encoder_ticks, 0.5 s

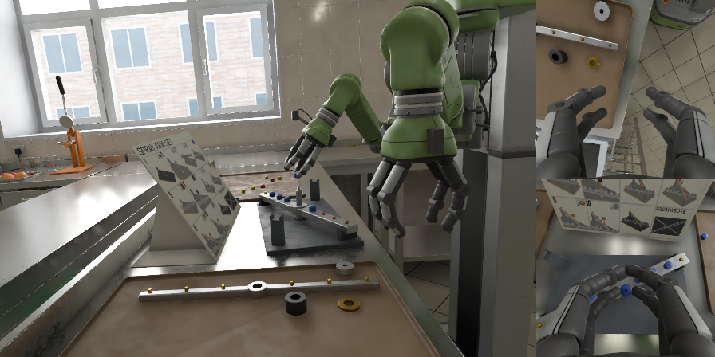R joints -50 -4 66 67 114 122 -100, 500 140 151, 60 8 -79, 14 -99 0, 0, tips 18 -7 146, 18 6 146, -18 16 146, -18 -15 147. L joints 57 13 82 23 106 164 58, 345 610 149, 0 0 -100, -98 -18 0, 55, tips 19 36 146, 18 -35 146, -18 -36 146, -18 35 146. Torso joints 668. Base. Camera 533 1102 327, 4 -98 -20, -100 -3 -7
1482,2000,2799,2810,3342,3433,908,0,18,-7,146,18,6,146,-18,16,146,-18,-15,147,2701,2194,2979,2315,3249,3916,2713,55,19,36,146,18,-35,146,-18,-36,146,-18,35,146,668,0,0,2048

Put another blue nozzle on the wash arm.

1334,2091,2713,2734,3297,3408,1051,0,18,-5,145,18,3,144,-18,10,145,-18,-9,145,2701,2194,2980,2314,3248,3917,2713,55,19,35,146,18,-35,146,-18,-36,146,-18,36,146,668,0,0,2048
